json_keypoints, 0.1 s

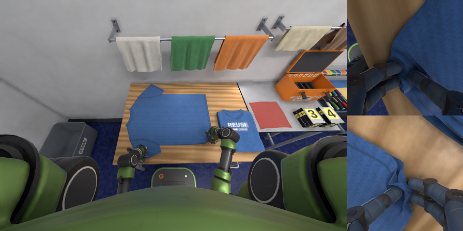R 377 -274 837, 0 0 -100, -81 -59 0, 9, tips 0 -13 144, 12 13 146, -12 13 146. L 254 204 838, 0 0 -100, 95 -32 0, 10, tips 0 14 145, 12 -13 146, -12 -14 146. Base. Head 0 60. Camera 96 0 1677, 50 0 -87, 0 -100 0
{"right": {"points": [377.8, -274.4, 957.3, 389.2, -265.4, 837.3, 365.7, -282.4, 837.3], "thumb": [0.0, -12.7, 144.5], "index": [11.5, 13.3, 145.9], "middle": [-11.5, 13.5, 146.2]}, "left": {"points": [254.2, 204.4, 957.8, 268.6, 199.2, 837.9, 240.0, 208.8, 837.8], "thumb": [0.0, 14.0, 145.0], "index": [11.5, -12.9, 146.0], "middle": [-11.5, -13.7, 146.4]}, "base": [0.0, 0.0, 0.000], "head": [-0.002, 1.049]}

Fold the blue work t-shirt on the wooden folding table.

{"right": {"points": [380.8, -272.5, 956.6, 388.5, -266.1, 836.6, 372.3, -277.8, 836.6], "thumb": [0.0, 0.4, 137.9], "index": [11.5, 2.1, 141.3], "middle": [-11.5, 2.3, 141.6]}, "left": {"points": [256.8, 203.3, 956.7, 266.2, 199.7, 836.7, 247.2, 206.1, 836.7], "thumb": [0.0, -1.7, 137.4], "index": [11.5, -0.8, 141.0], "middle": [-11.5, -0.6, 140.9]}, "base": [0.1, 0.1, 0.000]}
